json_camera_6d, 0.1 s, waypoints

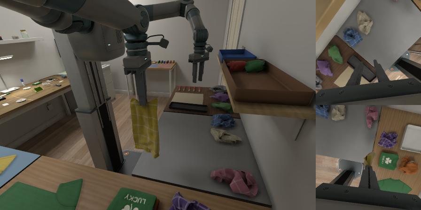R -53 -12 547, 6 89 46, -24 46 -86, 2. L 254 -161 965, 5 89 46, -83 30 -48, 41. Camera 1377, -5 -89 -46
{"right": {"position": [-0.053, -0.012, 0.547], "rotation": [0.970, 0.060, -0.237, -0.238, 0.461, -0.855], "gripper": 0.002}, "left": {"position": [0.254, -0.161, 0.965], "rotation": [0.558, 0.356, -0.749, -0.828, 0.296, -0.476], "gripper": 0.041}}

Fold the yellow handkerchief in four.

{"right": {"position": [-0.056, -0.008, 0.548], "rotation": [0.965, 0.071, -0.252, -0.256, 0.459, -0.851], "gripper": 0.000}, "left": {"position": [0.254, -0.162, 0.965], "rotation": [0.547, 0.360, -0.756, -0.836, 0.291, -0.466], "gripper": 0.041}}
